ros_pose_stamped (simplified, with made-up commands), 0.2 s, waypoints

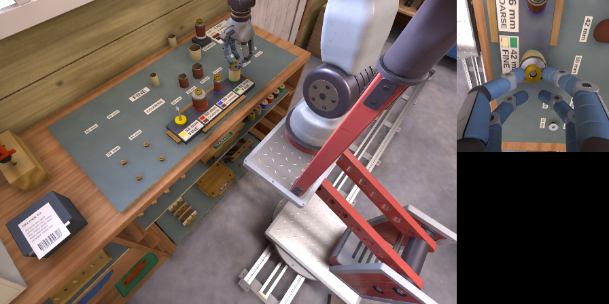R 643 -70 934, 0 0 -100, 100 7 0, 20, tips 19 -17 147, 18 19 147, -18 15 147, -18 -15 147. Base. Camera 228 465 1444, 32 -38 -87, -75 -66 1
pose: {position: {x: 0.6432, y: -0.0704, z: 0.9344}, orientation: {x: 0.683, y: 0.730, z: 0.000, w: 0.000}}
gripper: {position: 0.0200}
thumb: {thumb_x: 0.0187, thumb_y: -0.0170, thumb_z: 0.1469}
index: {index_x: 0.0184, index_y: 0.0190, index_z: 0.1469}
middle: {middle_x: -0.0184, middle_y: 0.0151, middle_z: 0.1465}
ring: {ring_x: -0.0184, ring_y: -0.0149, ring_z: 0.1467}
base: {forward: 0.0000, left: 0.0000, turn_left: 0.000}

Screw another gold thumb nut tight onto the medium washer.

pose: {position: {x: 0.6422, y: -0.0704, z: 0.9344}, orientation: {x: 0.708, y: 0.706, z: 0.000, w: 0.000}}
gripper: {position: 0.0027}
thumb: {thumb_x: 0.0187, thumb_y: -0.0020, thumb_z: 0.1399}
index: {index_x: 0.0184, index_y: -0.0050, index_z: 0.1369}
middle: {middle_x: -0.0184, middle_y: -0.0058, middle_z: 0.1365}
ring: {ring_x: -0.0184, ring_y: 0.0061, ring_z: 0.1366}
